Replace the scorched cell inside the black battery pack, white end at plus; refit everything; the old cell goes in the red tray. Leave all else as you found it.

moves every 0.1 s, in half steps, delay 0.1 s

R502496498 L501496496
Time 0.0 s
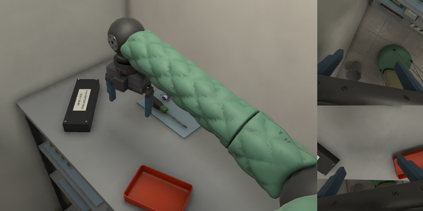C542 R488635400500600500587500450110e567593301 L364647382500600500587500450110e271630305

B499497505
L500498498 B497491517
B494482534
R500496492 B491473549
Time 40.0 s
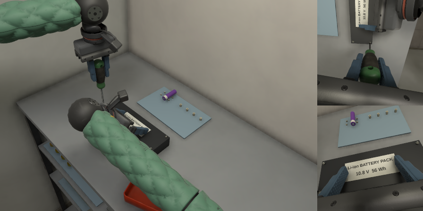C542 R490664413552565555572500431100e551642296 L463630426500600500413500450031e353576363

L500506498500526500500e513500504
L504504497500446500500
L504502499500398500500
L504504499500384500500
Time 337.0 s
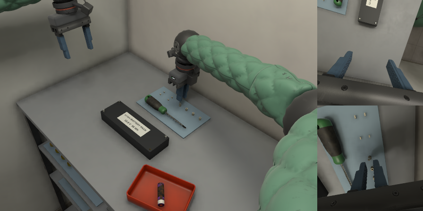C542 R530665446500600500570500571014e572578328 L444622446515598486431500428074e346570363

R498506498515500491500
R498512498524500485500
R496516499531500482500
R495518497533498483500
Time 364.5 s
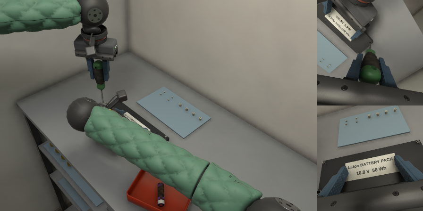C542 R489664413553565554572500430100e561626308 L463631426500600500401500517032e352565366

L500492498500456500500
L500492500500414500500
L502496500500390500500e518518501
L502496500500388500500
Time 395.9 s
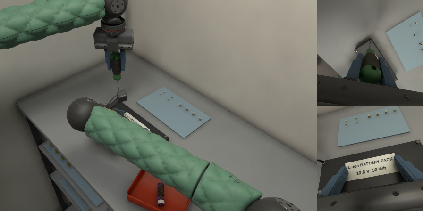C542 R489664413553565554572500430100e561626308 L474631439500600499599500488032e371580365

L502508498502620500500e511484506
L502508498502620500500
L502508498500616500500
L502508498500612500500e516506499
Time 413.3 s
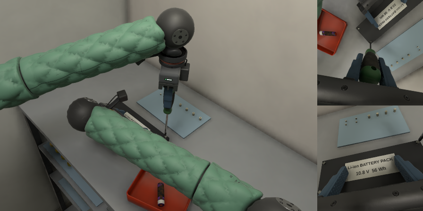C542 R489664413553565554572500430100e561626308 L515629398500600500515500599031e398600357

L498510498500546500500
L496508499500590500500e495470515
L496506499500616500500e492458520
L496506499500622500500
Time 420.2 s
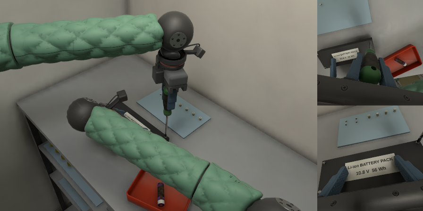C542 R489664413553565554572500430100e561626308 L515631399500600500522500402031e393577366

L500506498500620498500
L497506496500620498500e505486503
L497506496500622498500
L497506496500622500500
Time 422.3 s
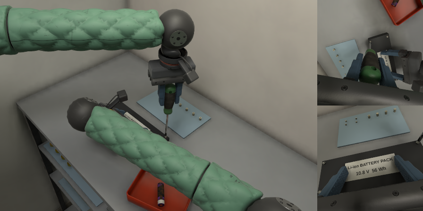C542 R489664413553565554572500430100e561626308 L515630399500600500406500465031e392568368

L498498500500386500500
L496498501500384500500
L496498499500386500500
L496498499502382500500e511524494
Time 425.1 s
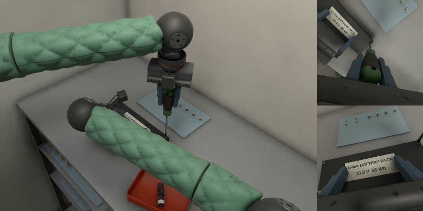C542 R489664413553565554572500430100e561626308 L514631399500600500596500473031e393583364

L498506498502622500500
L498506498502618500500
L500506498500622500500e507478505
L500506498500618500500
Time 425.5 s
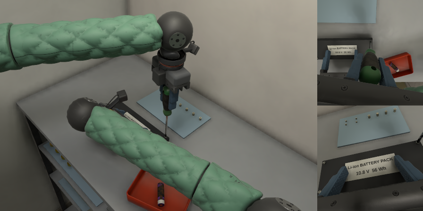C542 R489664413553565554572500430100e561626308 L515631399500600500543500410031e393577366

L500506498500620500500
L498506498500622500500e507484503
L497506496500618498500
L497506496500618498500
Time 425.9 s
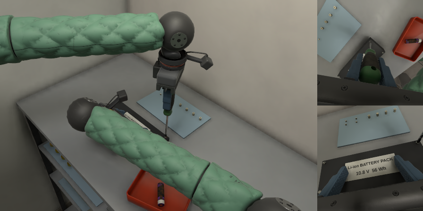C542 R489664413553565554572500430100e561626308 L515631399499600500462500407031e393572367

L497506496500620500500e504486501
L497506496500620500500
L497506496500618500500
L497506494500620500500e506490501
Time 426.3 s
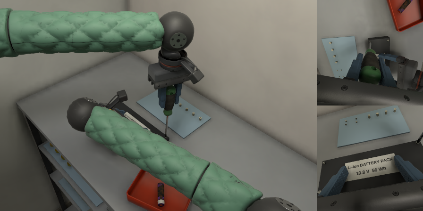C542 R489664413553565554572500430100e561626308 L515631399500600500406500465031e393568368

L497506496500608500500
L495506497500568500500
hold
hold
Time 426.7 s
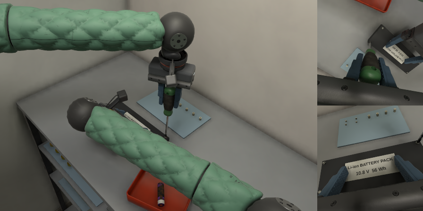C542 R489664413553565554572500430100e561626308 L515631399500600500405500532031e393565368

L498496498
L498488498500494500500
L498488498500456500500
L496490499500414500500e506510497
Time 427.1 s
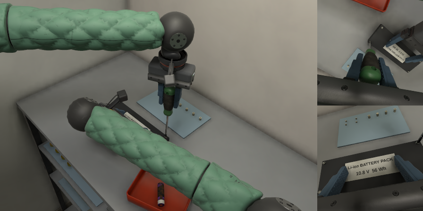C542 R489664413553565554572500430100e561626308 L515631399500600500405500532031e393565368

L496496499500392500500e509516496
L496496499500386500500
L498498498500384500500
L498498498500386500500e509522494
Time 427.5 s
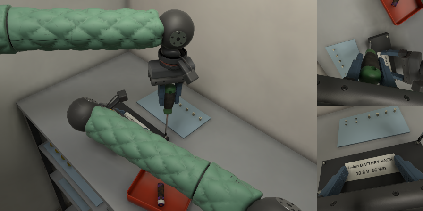C542 R489664413553565554572500430100e561626308 L515630399500600500407500464031e392567368

L498498498500386500500
L496498499500386500500
L496500499500384500500e509524494
L496500499500386500500
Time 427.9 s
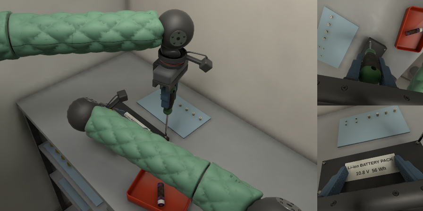C542 R489664413553565554572500430100e561626308 L515630399500600500462500408031e392571367

L498496500502384500500
L498498498500386500500e511526492
L497498496500386500500
L495498497500384500500
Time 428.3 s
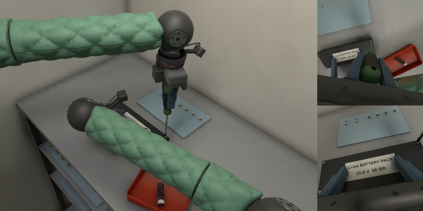C542 R489664413553565554572500430100e561626308 L515630399500600500541500409031e392576366

L495498497502384500500e511528492
L498498498502384500500
L497496496500386500500
L497498496500384498500e512532490
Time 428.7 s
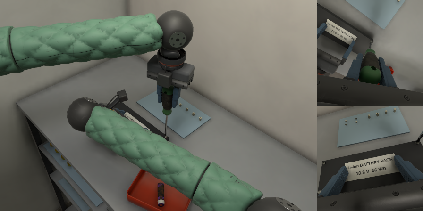C542 R489664413553565554572500430100e561626308 L514630399500600500595500468031e393581365

L497498496500382498500
L497498496502380500500
L499498496500382500500e518532486
L499500496500384500500
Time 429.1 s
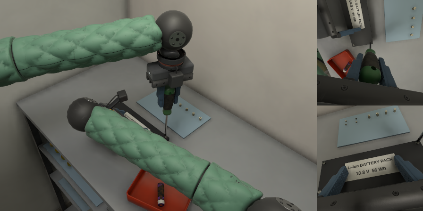C542 R489664413553565554572500430100e561626308 L514630399500600500587500549031e394588362

L500504498500392500500
L499510496500428500500
L496506499500504500500e508498500
L496506499500578500500e498474511
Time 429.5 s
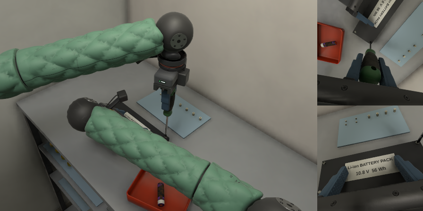C542 R489664413553565554572500430100e561626308 L515631398500600500535500594031e396594360

L494506501500614500500
L496506501500618502500
L498506500500620502500e502466512
L498506500500620502500
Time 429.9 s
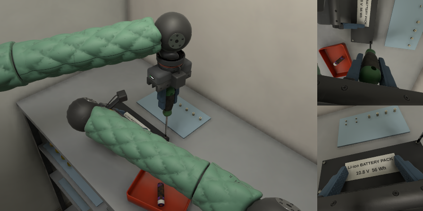C542 R489664413553565554572500430100e561626308 L514631398501600500584499554031e394589362

L498506500500620502500
L498506498502622500500e500472508
L496506499502620500500
L496506501500622500500
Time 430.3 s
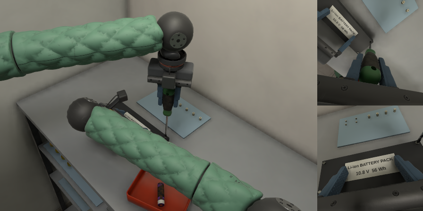C542 R489664413553565554572500430100e561626308 L515631399500600500597500475031e393582364

L498506500500622500500
L498506498500620500500e507476507
L500506498502618500500
L498506498502618500500
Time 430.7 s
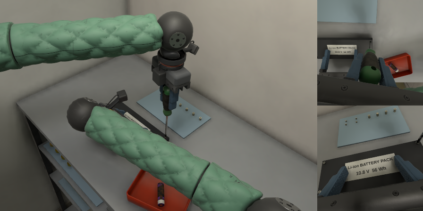C542 R489664413553565554572500430100e561626308 L515631399500600499545499411031e393576366

L500506498500622500500e507480503
L498506498500620500500
L497506496500620500500
L497506496500620500500
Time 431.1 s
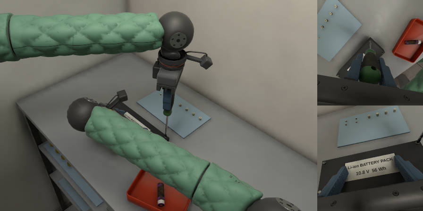C542 R489664413553565554572500430100e561626308 L515631399500600499465499406031e393571367

L497506496500622500500e506488501
L497506496500622500500
L497506496500622500500
L497506496500618500500e506490501
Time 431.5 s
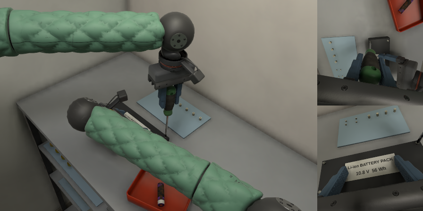C542 R489664413553565554572500430100e561625307 L515631399500600500407500464031e393567368

L495506497500608500500
L495506497500570500500
hold
hold
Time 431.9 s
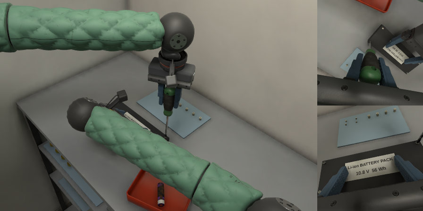C542 R489664413553565554572500430100e561626308 L515631399500600500405500532031e393565368

L496504499
L496496499
L496488499500494500500
L496486499500456500500
L498490498500414500500e512508498
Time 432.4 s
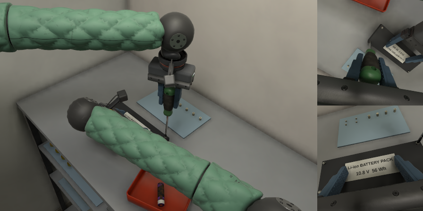C542 R489664413553565554572500430100e561626308 L515631399500600500405500532031e392565368

L497496496500392500500e509516496
L498496498500388500500
L496498501500386500500e507522495
L498498500500386500500
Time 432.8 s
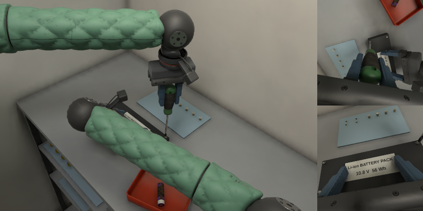C542 R489664413553565554572500430100e561626308 L515630399500600500407500464031e392567368

L498498498500386500500
L497500496500386500500e509524494
L496498499502384500500
L496498499500384500500
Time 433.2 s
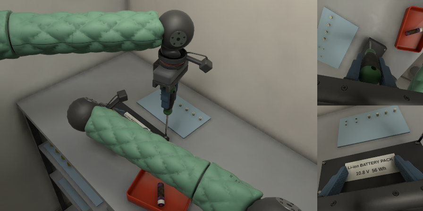C542 R489664413553565554572500430100e561626308 L515630399500600500461500408031e392570367

L496498499500386500500e509528492
L496498499500386500500
L497498496500384500500e511522494
L497498496500384500500
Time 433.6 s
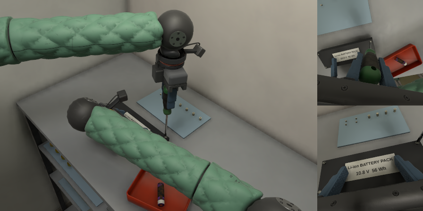C542 R489664413553565554572500430100e561626308 L514630399500600500541500409031e392575366

L498496498502386500500
L495498497502388500500e508530490
L497498496500388498500
L497498496500382498500e512530490
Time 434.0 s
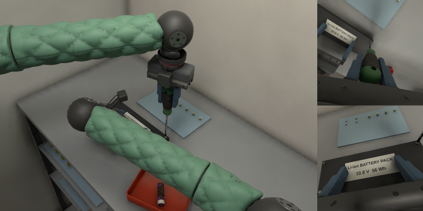C542 R489664413553565554572500430100e561626308 L514630399500600500594500467031e393580365

L498498498500380500500
L498498498500378500500
L497498496500380500500e516534487
L499500496500386500500
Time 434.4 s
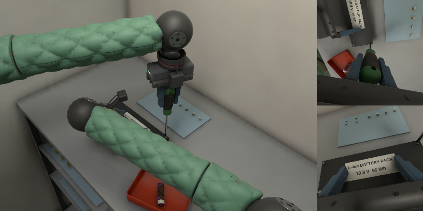C542 R489664413553565554572500430100e561626307 L514630399500600500587500549031e393586363

L499504496500394500500
L499510496500426500500
L496506499500504502500e508498500
L496504499500576502500e500474510
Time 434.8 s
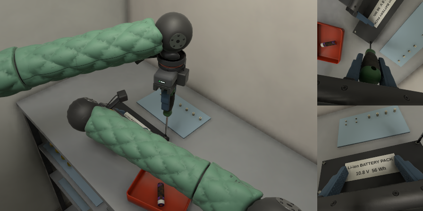C542 R489664413553565554572500430100e561626307 L515631398500600500535500594031e395593360

L496504501500608500500
L496504501500616502500e502466512
L496504501500618502500
L498504498502618502500
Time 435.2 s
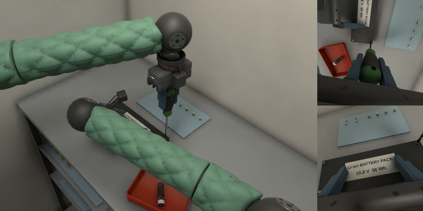C542 R489664413553565554572500430100e561626308 L514631399501600500583500555031e394587363

L498504498502616502500e504470509
L496504501500618500500
L496504501500616500500
L498504500500618500500e505476505
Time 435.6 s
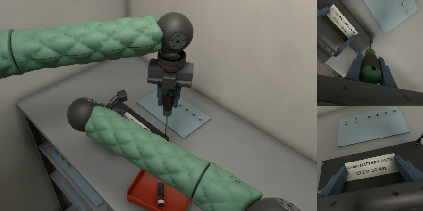C542 R489664413553565554572500430100e561626308 L514631399500600500597500478031e393581365

L498504500502618500500
L498504500500618500500
L498504498502616500500e507480505
L500504498502618500500
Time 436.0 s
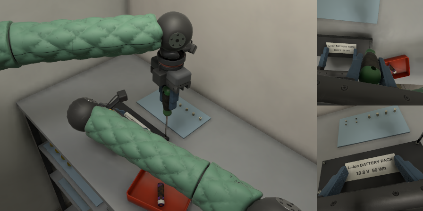C542 R489664413553565554572500430100e561626307 L514631399500600499551499414031e392576366

L500504498502620500500
L500504498500618500500e509484502
L498504498500618500500
L497504496500620500500
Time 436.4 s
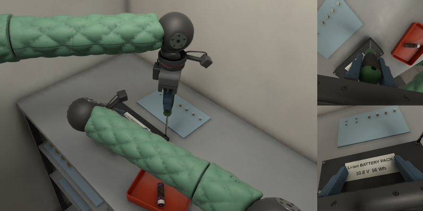C542 R489664413553565554572500430100e561626308 L515631399500600499463499407031e393570367

L497504496500618500500e506490501
L497504496500608500500
L497504496500566500500
L495504497500528500500
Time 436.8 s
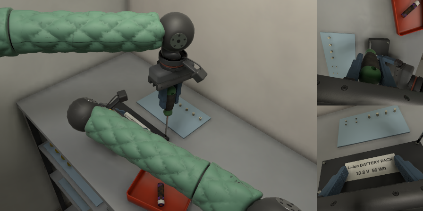C542 R489664413553565554572500430100e561626308 L515631399500600500413500451031e393568368

hold
hold
L497486496500496500500
L495472497500480500500
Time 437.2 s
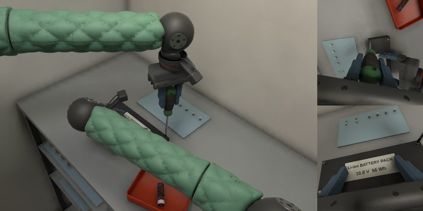C542 R489664413553565554572500430100e561626308 L515631399500600500408500460031e393567368

L495472497500444500500e506494501
L493486497500410500500e502506498
L493494493500392500500e503520495
L488496492500388500500e501522496
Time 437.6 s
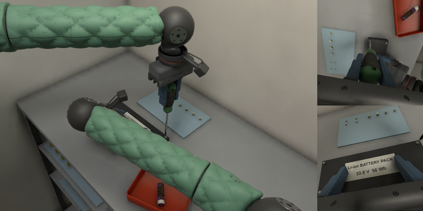C542 R489664413553565554572500430100e561626308 L515628399500600500428500430031e392566368

L486498488500388500500e495526495
L485496487500388500500e493524495
L483498483500388500500e493526495
L481496483500388500500e489528494
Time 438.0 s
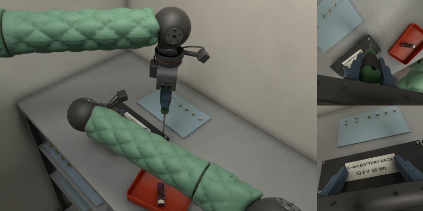C542 R489664413553565554572500430100e561626308 L512628397500600500500500400031e389570368

L480498481500386500500e486534492
L480496481500386500500e486532492
L480498479500388500500e488532492
L480498481500388500500e488532492
